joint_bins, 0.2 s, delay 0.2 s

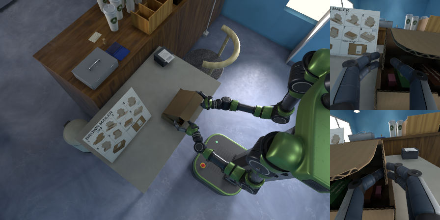R joints -12 -21 97 113 -32 -26, 521 -100 888, 100 2 -2, 2 -100 -1, 0, tips 0 -6 141, 12 9 145, -12 9 146. L joints -7 -23 98 110 -37 -24, 510 119 886, 100 -2 -2, -2 -100 0, 23, tips 0 21 145, 12 -20 146, -12 -20 146. Torso joints 634. Base. Camera 357 579 2170, 19 -34 -92, -83 -56 4

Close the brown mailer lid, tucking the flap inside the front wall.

128 128 128 128 128 128 0 128 128 128 128 128 128 128 128 128 166 133 115 114 79 105 60 128 130 128 128 127 128 128 127 128 128 128 128 128
